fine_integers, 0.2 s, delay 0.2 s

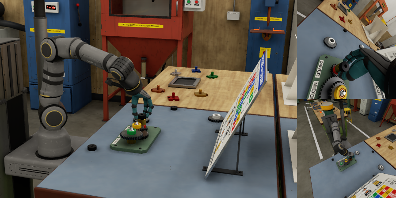R 422 -19 70, -2 -1 -100, 50 87 -2, 32, tips 13 17 104, 20 62 105, 5 62 105. Base. Camera 818 -1370 558, -25 92 -29, 96 27 1
42232,-1936,6998,-8049,-30176,277,3193,1267,1734,10412,1992,6161,10515,493,6212,10501,0,0,0

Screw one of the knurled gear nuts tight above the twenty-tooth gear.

42525,-1709,7220,4990,-30992,-87,2591,1277,1870,10413,1898,5931,10524,593,5958,10508,3,-13,2
